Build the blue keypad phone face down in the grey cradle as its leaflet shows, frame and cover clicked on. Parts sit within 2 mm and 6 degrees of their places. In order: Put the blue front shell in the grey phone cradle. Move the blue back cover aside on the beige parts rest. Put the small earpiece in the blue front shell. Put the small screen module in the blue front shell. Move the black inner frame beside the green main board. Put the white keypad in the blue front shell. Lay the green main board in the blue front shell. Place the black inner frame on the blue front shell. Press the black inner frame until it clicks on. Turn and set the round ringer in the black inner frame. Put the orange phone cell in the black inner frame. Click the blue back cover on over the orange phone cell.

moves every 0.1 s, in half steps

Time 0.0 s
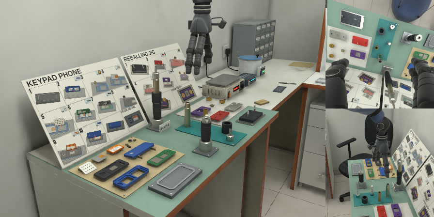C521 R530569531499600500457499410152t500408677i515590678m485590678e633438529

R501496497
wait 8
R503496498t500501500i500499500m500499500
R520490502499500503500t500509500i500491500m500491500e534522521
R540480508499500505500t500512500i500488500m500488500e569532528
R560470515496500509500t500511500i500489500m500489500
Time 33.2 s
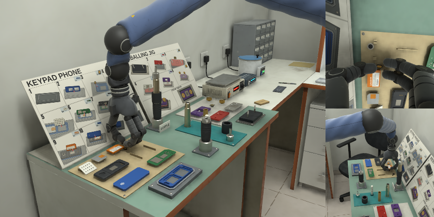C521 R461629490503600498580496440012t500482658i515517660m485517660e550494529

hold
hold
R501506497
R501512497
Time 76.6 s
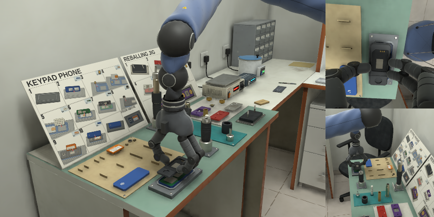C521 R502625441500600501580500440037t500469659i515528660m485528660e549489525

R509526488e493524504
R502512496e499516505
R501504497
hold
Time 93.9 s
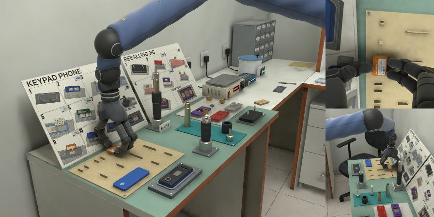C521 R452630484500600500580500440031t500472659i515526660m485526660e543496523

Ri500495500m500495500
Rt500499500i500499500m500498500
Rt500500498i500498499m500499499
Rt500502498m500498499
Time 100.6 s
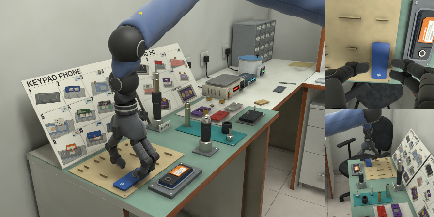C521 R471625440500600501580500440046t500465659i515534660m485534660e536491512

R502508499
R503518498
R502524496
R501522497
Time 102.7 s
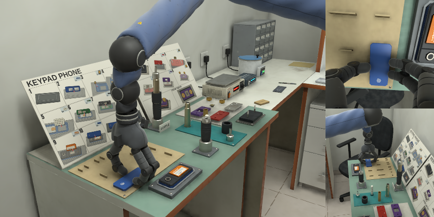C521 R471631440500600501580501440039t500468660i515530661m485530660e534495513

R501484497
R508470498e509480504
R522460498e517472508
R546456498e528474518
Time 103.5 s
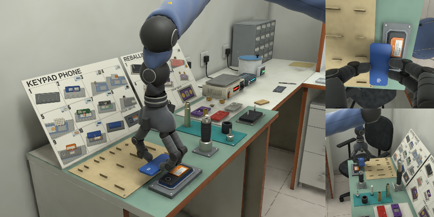C521 R490620440499600501580501440039t500468660i515530661m485530660e545486520

R577508495e525504525
R555518497
R534522498
R515520498
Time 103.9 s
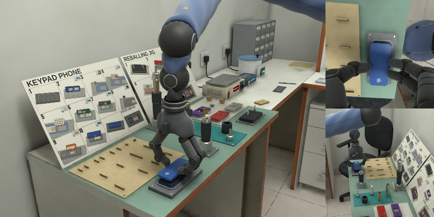C521 R503624440500600501580501440039t500468660i515530661m485530660e548488524

R505512497
hold
hold
hold
R500502500501502502500
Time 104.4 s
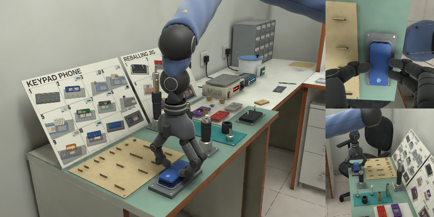C521 R503625440500600501580501440039t500468660i515530661m485530660e548489524

R502506499
R501504497
R501502497
hold
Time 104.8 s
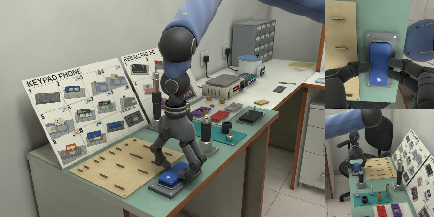C521 R503627440499600501580501439039t500468660i515530661m485530660e547490524

hold
hold
R501502497
R501506497
R501510497
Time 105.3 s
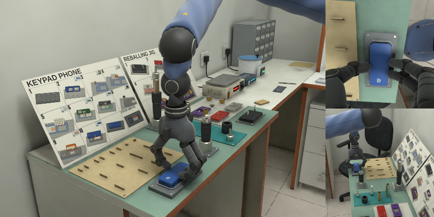C521 R503627440499600501580501439039t500468660i515530661m485530660e547490524

R502514499
R502518499
R502520499
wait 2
R501508497
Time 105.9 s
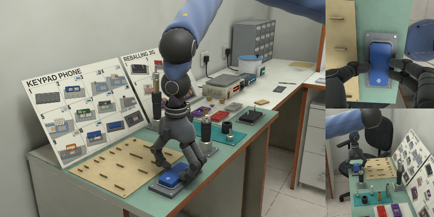C521 R503628440499600501580501439039t500468659i515530660m485530660e547491524

R501498497t500514494i500488496m500488496
R501498497t500505498i500496499m500496499
R501498497t500499500i500501500m500501500
Rt500497500i500502500m500502500
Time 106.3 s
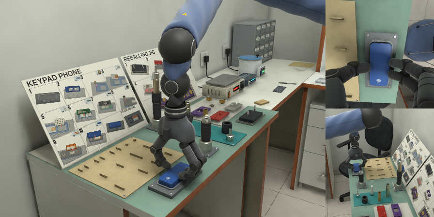C521 R503628440499600501580501439039t500468659i515530660m485530660e547491524

Rt500496500i500503500m500503500
hold
Ri500502500
hold
Rt500500499
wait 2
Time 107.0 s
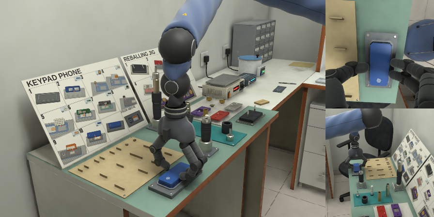C521 R503628440499600501580501439046t500464659i515533660m485533660e547491524

R502484499
R502468499
R501450497e516466500
R500436496e521454496
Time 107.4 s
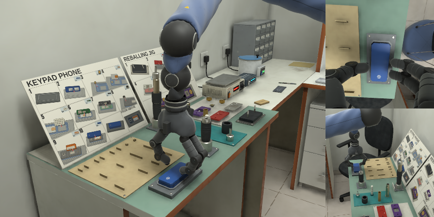C521 R503622440499600501580501439046t500465658i515533660m485533660e549486524

R500424496
R501420497
R501432497
R501452497
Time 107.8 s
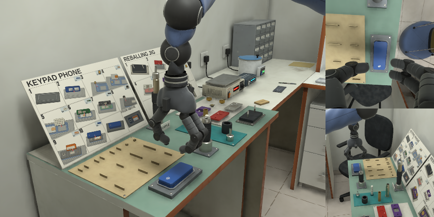C521 R503606440499600501580502440046t500465658i515533660m485533660e555476524

R499474498
R499490498
hold
R501498497
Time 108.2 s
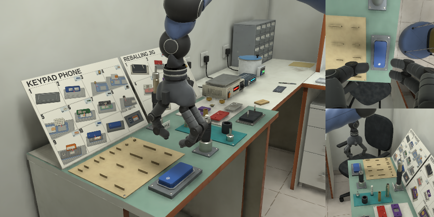C521 R503603440499600501580501440046t500465658i515533660m485533660e556475524

hold
hold
hold
hold
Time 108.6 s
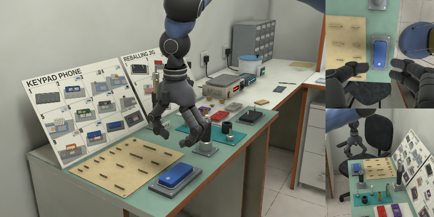C521 R503603440499600501580501440046t500465658i515533660m485533660e556475524

hold
hold
hold
hold
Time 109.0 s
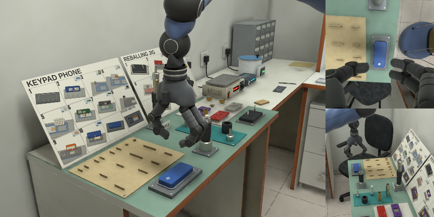C521 R503603440499600501580501440046t500465658i515533660m485533660e556475524

done
